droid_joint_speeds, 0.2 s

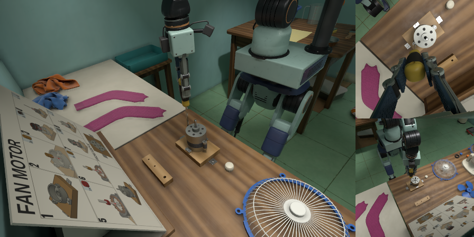R joints -3 15 -11 116 5 50 -165, 434 -46 1010, -1 2 -100, 45 89 1, 31. Torso joints 380. Base. Camera 789 385 1338, -46 -63 -63, -76 65 -10

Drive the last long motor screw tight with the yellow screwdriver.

[-0.16, 0.08, -0.21, 0.04, 0.14, -0.09, -0.22, 0.85, 0.002, 0.000, 0.000, 0.00]
